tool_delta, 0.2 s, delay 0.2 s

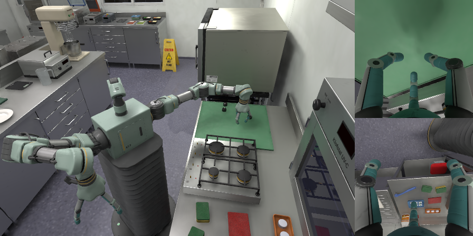R -318 727 460, 0 100 0, 73 0 68, 142, tips 0 -82 147, 71 41 147, -71 41 147. L 404 984 1263, 0 100 -1, 97 0 -23, 51, tips 0 34 147, 29 -17 146, -29 -17 146. Base. Camera 1080, -3 60 80, 100 5 0

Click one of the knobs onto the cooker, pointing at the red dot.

R500500500 L511501522500500500501t500500500i501499500m500499500 B500500500
